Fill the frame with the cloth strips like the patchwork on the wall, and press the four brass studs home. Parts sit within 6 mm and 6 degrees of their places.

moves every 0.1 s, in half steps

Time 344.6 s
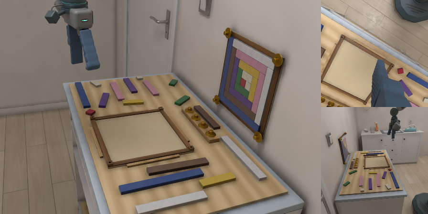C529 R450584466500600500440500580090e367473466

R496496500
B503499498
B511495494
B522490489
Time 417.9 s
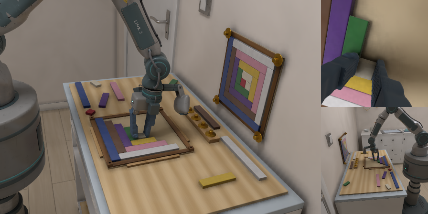C529 R499652479489599496592512537026e454508477

hold
R497498499500500500510
R497498499500500500508
hold
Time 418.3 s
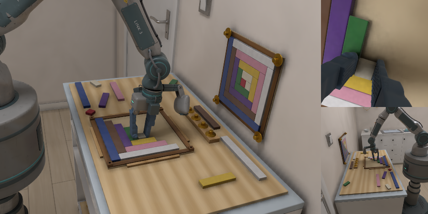C529 R499652479489599496592512537034e454508477

hold
hold
R501496502
R505492504
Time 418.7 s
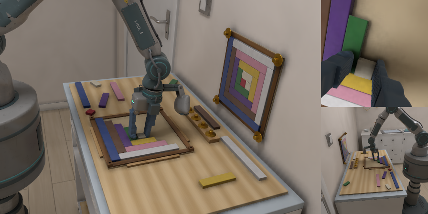C529 R499652479489599496592512537034e454508477

R505488504
R501484502
R498474501
R495464503500498500500
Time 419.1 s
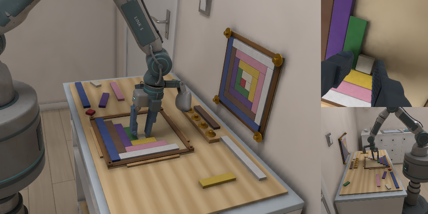C529 R500648480489599496592512537034e452507477

R481466512500494500500
R464476525501488497500
R440486543502476496500
R419494559502468496500
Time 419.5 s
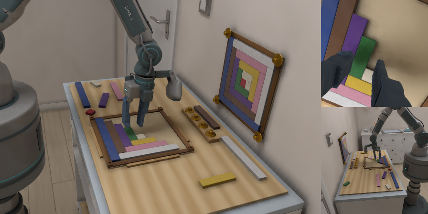C529 R491644486491600495587510549034e446501480

R405498570502462496500
R399498576504460495500
R398498577505458497500
R396500576505458497500
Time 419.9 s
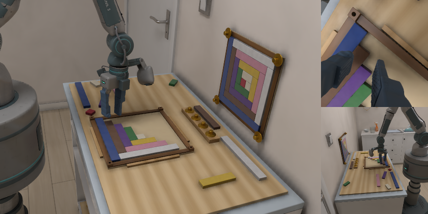C529 R470644502496600495568506573034e436494490

R396504576505458497500
R400508574506460498500
R413514565506466498500
R431516551506472498500
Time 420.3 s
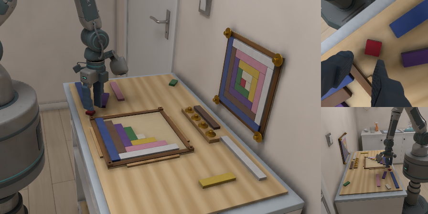C529 R452646515500600498549502587034e427491500

R454512532504482500500
R476506515503492501500
R492502505
R497500502501500502500
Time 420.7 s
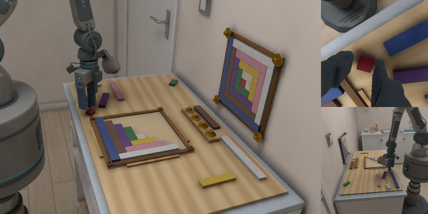C529 R446648520500600499541501591034e425492505

hold
R499498498
hold
hold
R501498497
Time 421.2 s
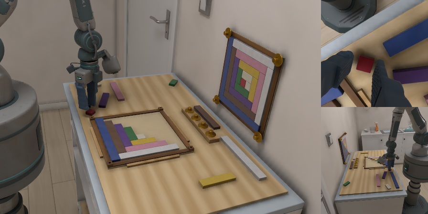C529 R446648520500600499541501591034e425492505

R500498496
hold
hold
hold
R499506498
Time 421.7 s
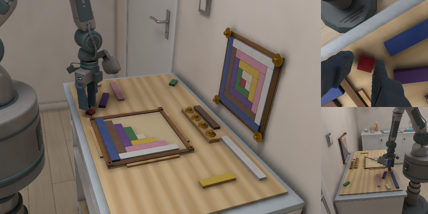C529 R446648520500600499541501591034e425492505

R499516498
R499524498
R499524498
R499520498
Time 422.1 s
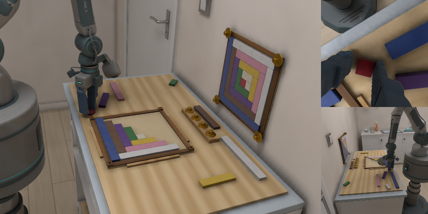C529 R446653520500600499541501591034e429496507

R499512498
R497506499
R497500499
hold
hold
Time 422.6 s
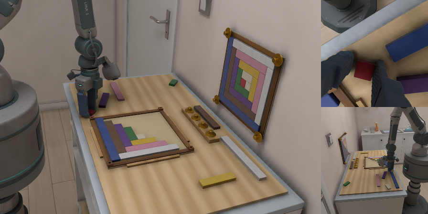C529 R446654520500600499541501591034e430497508

R499500498500500500489
hold
hold
R499500498500500500494
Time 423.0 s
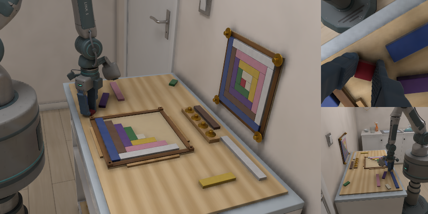C529 R446654520500600499541501591026e430497508

R501496497500502500500
R507492493500506500500
R524478482498518501500
R545460466495538503500
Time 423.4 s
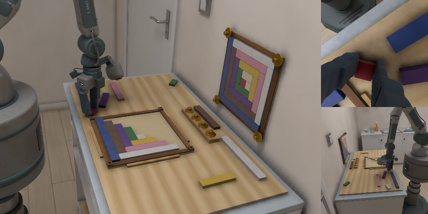C529 R450652517499600499549502587026e430496506

R569450451493556504500
R589454438491570508500
R601466431491572508500
R605482430493562507500
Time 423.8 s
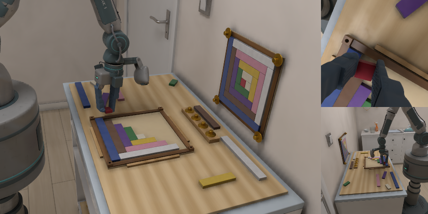C529 R469643505491600496584510553026e434494493

R605496430493546504500
R603506432497526502500
R595512437497512499500
R582514446
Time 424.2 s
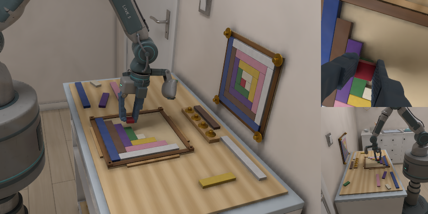C529 R490645491488599496592513537026e445500484

R558512461
R534508478
R513504491
hold
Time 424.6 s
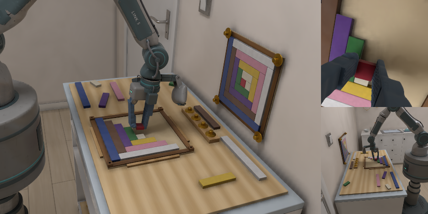C529 R497647486488599496592512537026e450504481

hold
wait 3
R498498504
hold
hold
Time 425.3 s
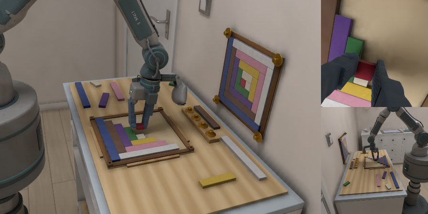C529 R497647487489599495592512537026e450505481

hold
R496504500
R496512500
R496518500
R498518501
